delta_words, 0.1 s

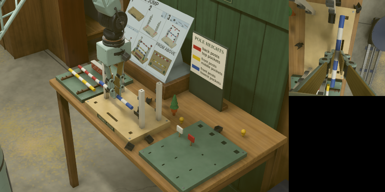R -130 1006 1513, -2 100 1, -80 -1 -60, 14. Camera 1938, 0 56 83, 100 1 0

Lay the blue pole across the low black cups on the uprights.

R right 6 down 16 near 1 tipright 1 close 14
